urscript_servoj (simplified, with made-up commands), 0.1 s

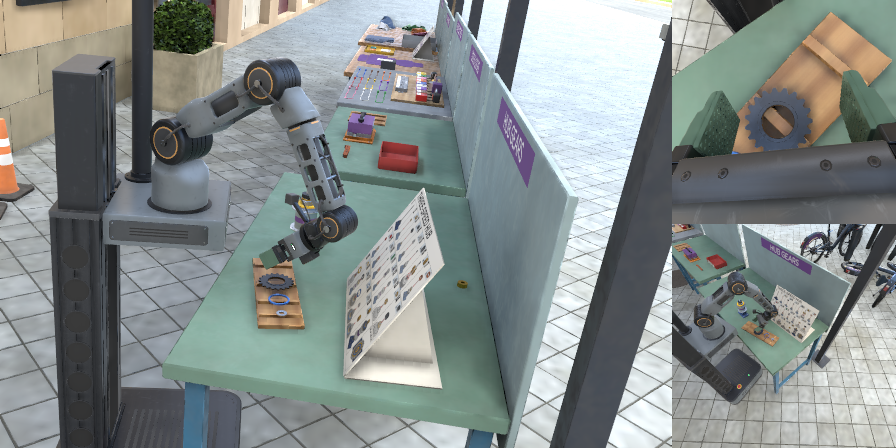R joints 36 47 103 1 80 0, 311 -177 937, -61 47 -64, 60 80 2, 92. Torso joints 578. Base. Camera 227 -1645 1617, 13 92 -37, 99 -9 11
servoj([0.6263, 0.8149, 1.8053, 0.0212, 1.3969, -0.0070])
rq_move(5)
set_torso([0.578])
set_base([0.000, 0.000, 0.0000])

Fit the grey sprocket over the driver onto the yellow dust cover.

servoj([0.6575, 0.8732, 1.7785, -0.0085, 1.3607, -0.0212])
set_base([0.000, 0.000, 0.0001])
